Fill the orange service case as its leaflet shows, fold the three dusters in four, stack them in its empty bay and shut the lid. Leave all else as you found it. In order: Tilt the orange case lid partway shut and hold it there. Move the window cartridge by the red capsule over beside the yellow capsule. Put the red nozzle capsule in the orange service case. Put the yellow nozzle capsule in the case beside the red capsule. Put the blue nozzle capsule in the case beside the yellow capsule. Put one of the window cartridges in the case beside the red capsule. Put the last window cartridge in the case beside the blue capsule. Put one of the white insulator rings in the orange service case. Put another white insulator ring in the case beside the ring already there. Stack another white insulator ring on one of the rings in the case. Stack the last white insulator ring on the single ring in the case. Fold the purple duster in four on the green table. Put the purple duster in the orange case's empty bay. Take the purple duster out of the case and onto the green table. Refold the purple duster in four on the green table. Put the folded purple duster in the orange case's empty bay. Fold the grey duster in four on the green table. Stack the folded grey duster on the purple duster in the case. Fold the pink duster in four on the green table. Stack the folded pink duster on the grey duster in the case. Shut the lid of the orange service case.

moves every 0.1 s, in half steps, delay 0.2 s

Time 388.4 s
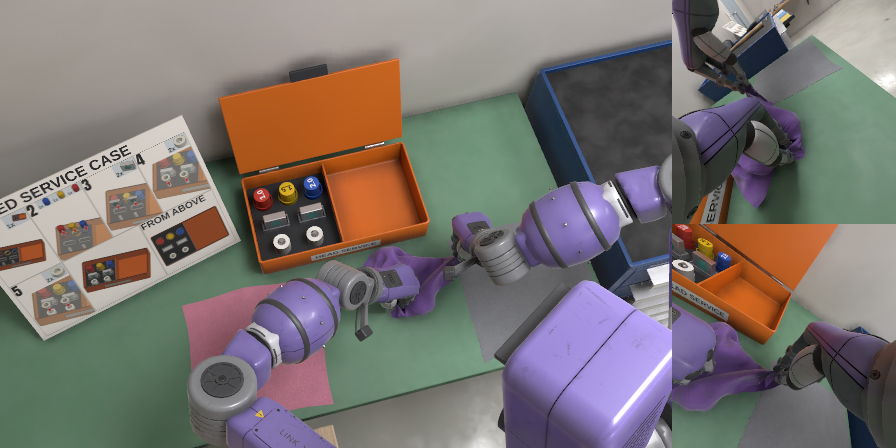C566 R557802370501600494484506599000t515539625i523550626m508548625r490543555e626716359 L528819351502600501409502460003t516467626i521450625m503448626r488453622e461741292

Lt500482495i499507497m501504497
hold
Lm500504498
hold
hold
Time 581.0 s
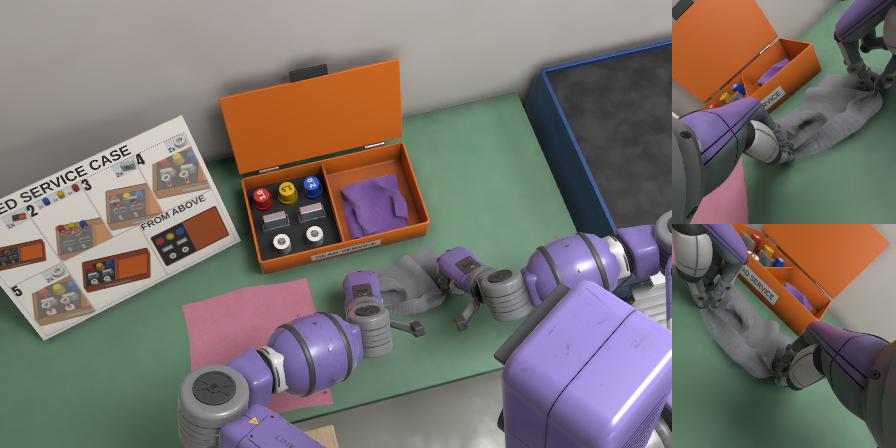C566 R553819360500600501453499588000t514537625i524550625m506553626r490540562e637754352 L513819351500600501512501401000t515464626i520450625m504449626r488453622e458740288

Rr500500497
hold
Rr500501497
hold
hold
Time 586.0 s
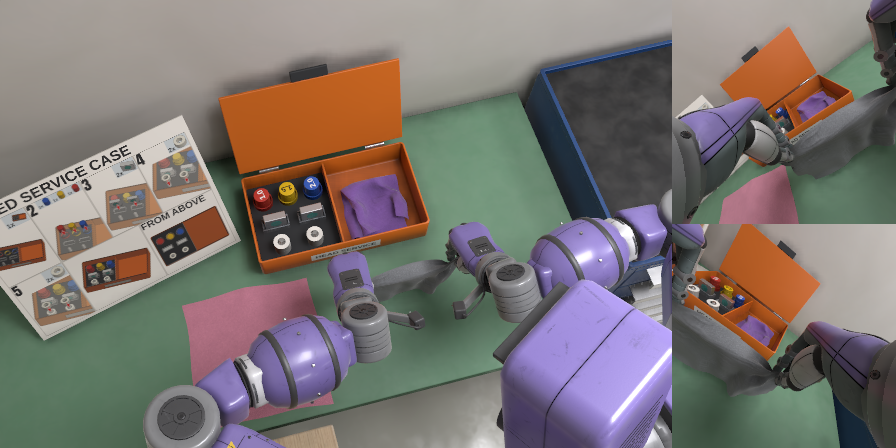C566 R552785362495598518472481594000t514537625i524550626m506552626r490543556e633742357 L506785351495598519523519405000t515464626i521452625m504450626r488453622e452725279

hold
hold
hold
hold
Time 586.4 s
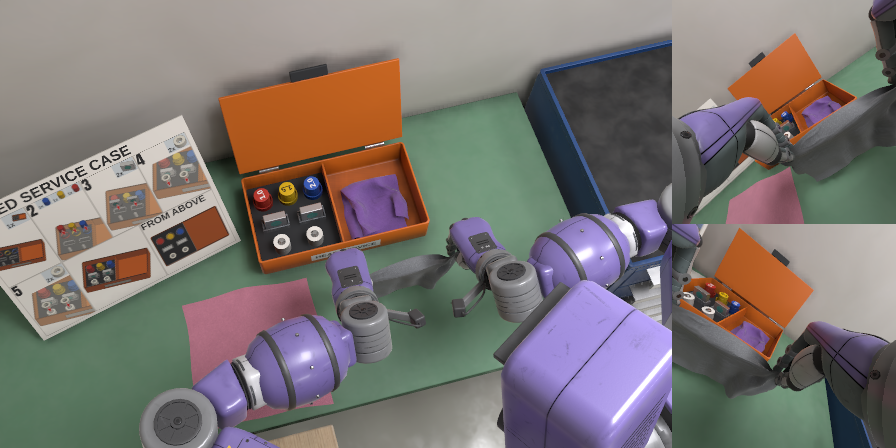C566 R552783362495598519473480594000t514537625i524550626m506552626r490543556e632740357 L506783351495598520523521405000t515464626i521452625m504450626r488453622e451724278

hold
hold
hold
hold
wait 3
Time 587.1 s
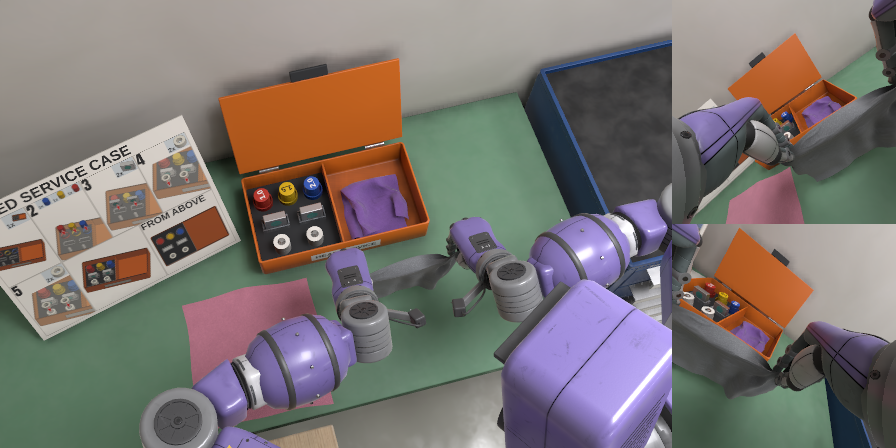C566 R552783362495598519473480594000t514537625i524550626m506552626r490543556e632741357 L506783351495598520523521405000t515464626i521452625m504450626r488453622e451724278

R493478510507500503500 L490478510506500501500
R487458519512502504500 L482458520512500504500
R482446523515502504500 L479446522515498504500
R480448524515502504500 L479448522515500504500
R482452527515502504500e485474506 L477450526515500504500
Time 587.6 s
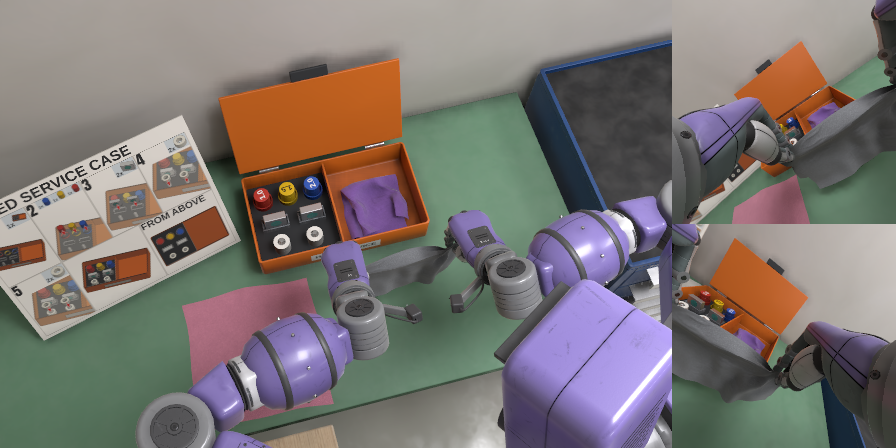C566 R550776366493596526474473593000t514537625i524550626m506551626r490543556e630738358 L503776354493596527523528407000t514464626i521452625m504450626r488453622e450722276

R480456531513502505500 L475458530514500502500
R478466538512500504500 L475466537512500504500
R475476545512500504500 L472476544512500504500e502494503
R474486553512500504500 L473486551512500504500e504498509
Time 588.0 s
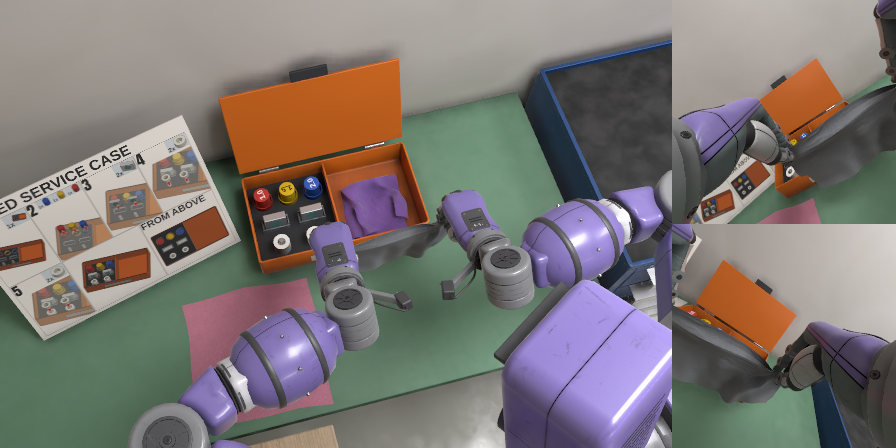C566 R545767373491593535476463590000t514537625i524550626m506551626r490543556e627734359 L498767361491593536522537410000t514464626i521452625m504450626r488453622e450720273

R474494553512500504500 L474494553512500504500e505504514
R474496553512500504500 L474498553511500502500
R474500553510500503500 L474502553510500503500
R475502555510500503500e488500501 L473500556510500503500
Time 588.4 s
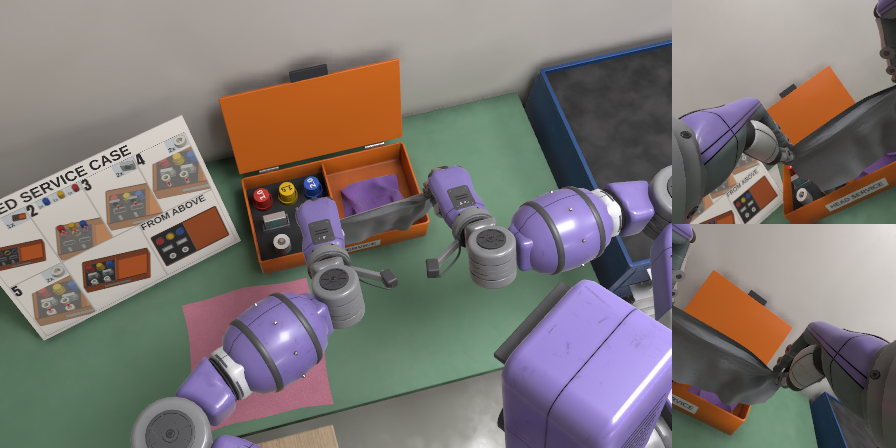C566 R540764384489589543477455586000t514537625i524550626m506551626r490543556e625733360 L493765372489589544521545413000t514464626i520452625m504450626r488453622e451721276

R478508555508498501500e488500501 L476506553508500501500
R479516554e491506501 L478516552
R485528548501500502500e490514500 L484526546503500500500
R492532527e494516499 L490530527
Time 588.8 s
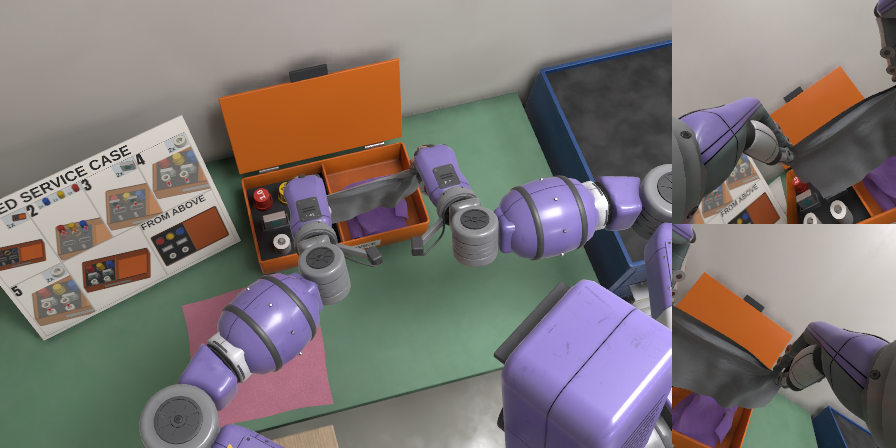C566 R535766396488587548477451584000t514537625i524550626m506551626r490543556e622734360 L488766384488587548521549416000t514464626i520452625m504450626r488453622e452723281

R497536507e499518498 L496534505
R501538494e500520497 L500536490
R501534492e500518497 L502530486
R504534488 L505530482
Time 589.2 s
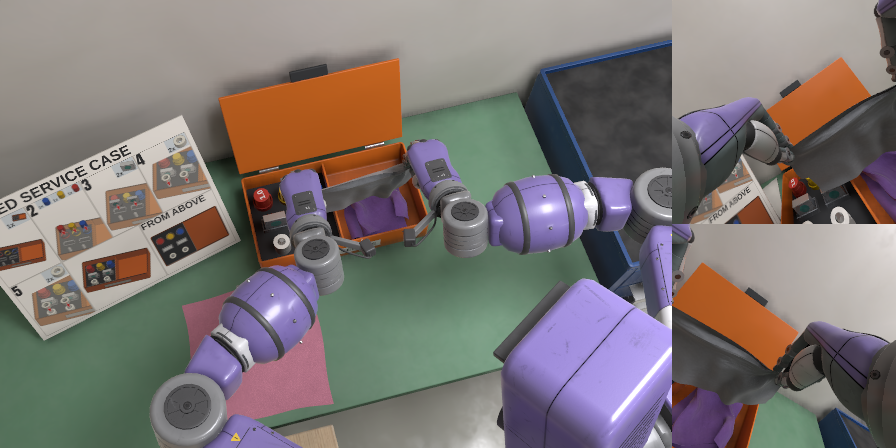C566 R534773399488587548477451584000t514537625i524550626m506551626r490543556e621737360 L486773387488587549520550416000t514464626i520452625m504450626r488453622e453727283

R505534482 L505530479
R505526479 L505522477
R506524474 L506522474
R508522473 L506522474
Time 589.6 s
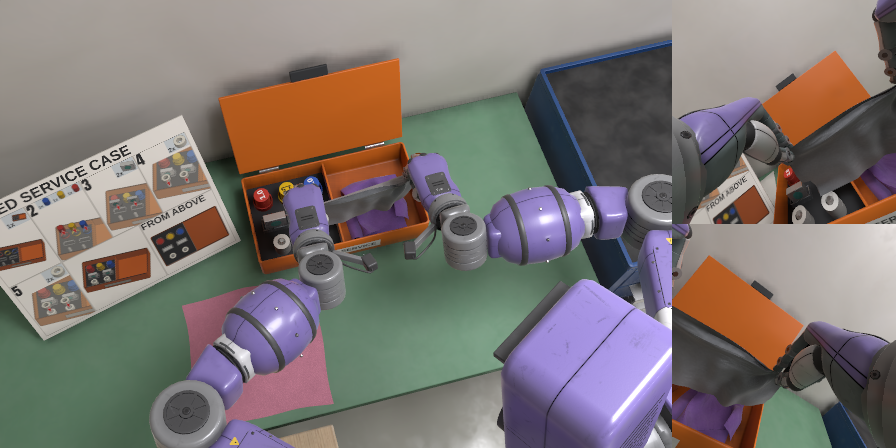C566 R534779395487587548477451584000t514537625i524550626m506551626r490543556e621741359 L487778383488586549520550416000t514464626i520452625m504450626r488453622e452731281

R508522473 L506520474e495506489
R508522473 L508520473
R508522473e500508497 L506520474
R508520473 L506522474
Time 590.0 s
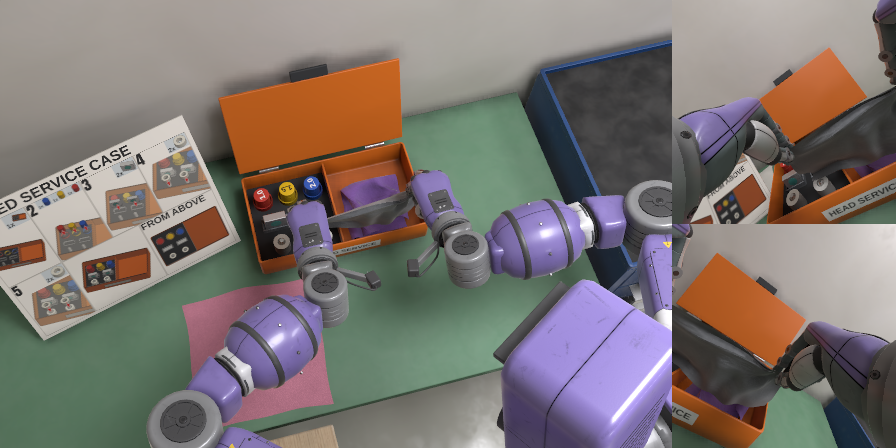C566 R536784389487587548477451584000t514537625i524550626m506551626r490543556e622745358 L489783376488586549520550416000t514464626i520452625m504450626r488453622e451733278

R506520471 L508522473
R508522473 L509524474
R509522474 L505522477
R507524475499500498500 L505524477497500500500
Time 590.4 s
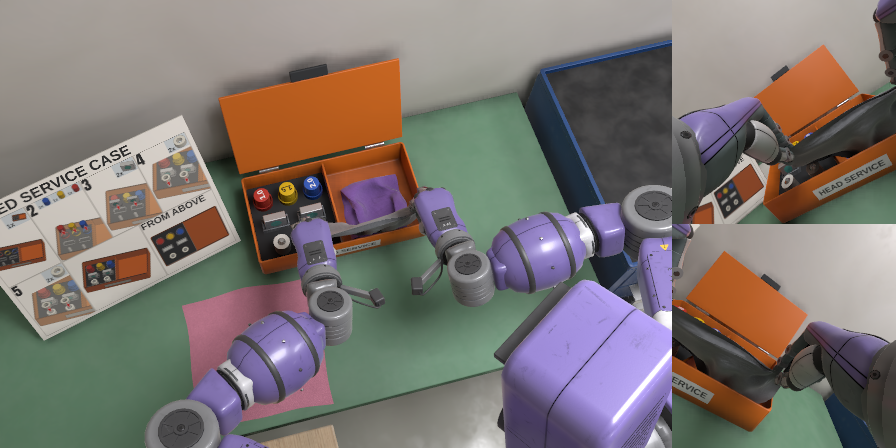C566 R537788384487587548477450584000t514537625i524550626m506551626r490543556e622747358 L490787371488586549520550416000t514464626i520452625m504450626r488453622e450736275

R507524475497500500500 L507524478
R507524475497500500500 L507526478497500500500
R508524477497500500500e499510498 L507526478497500500500
R508524477496500498500e499508498 L508524477496500498500
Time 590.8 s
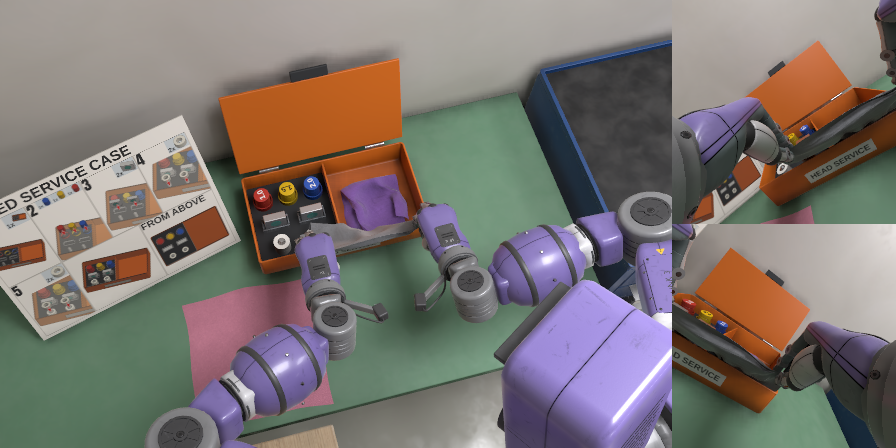C566 R539793378488588547477452585000t514537625i524550626m506551626r490543556e622751357 L492793366488587548521549415000t514464626i521452625m504450626r488453622e450739273

R507522478e499510496 L507524478
R504514485e499508496 L504514488
L501508494498500501500
hold
